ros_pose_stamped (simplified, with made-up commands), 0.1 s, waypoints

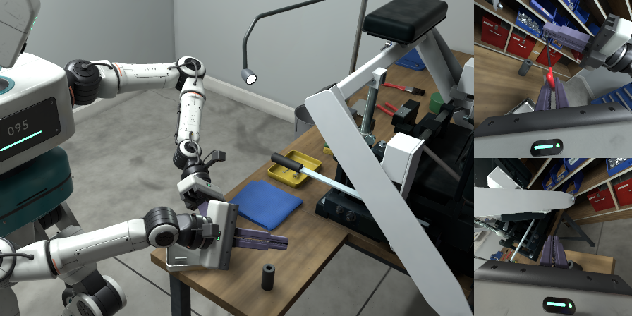R 683 222 886, 58 73 -35, 26 -58 -77, 3. L 554 191 821, 81 -47 -35, -11 -72 69, 10. Camera 1056 -463 1632, -48 67 -57, 80 60 4
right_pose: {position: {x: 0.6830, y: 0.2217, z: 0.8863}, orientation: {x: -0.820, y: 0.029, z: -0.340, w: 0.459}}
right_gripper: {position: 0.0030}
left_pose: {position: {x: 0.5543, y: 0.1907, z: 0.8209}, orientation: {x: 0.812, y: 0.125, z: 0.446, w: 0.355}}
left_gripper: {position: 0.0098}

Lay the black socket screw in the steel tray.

right_pose: {position: {x: 0.6825, y: 0.2211, z: 0.8867}, orientation: {x: -0.821, y: 0.026, z: -0.340, w: 0.458}}
right_gripper: {position: 0.0000}
left_pose: {position: {x: 0.5331, y: 0.1948, z: 0.8252}, orientation: {x: 0.812, y: 0.124, z: 0.446, w: 0.355}}
left_gripper: {position: 0.0003}
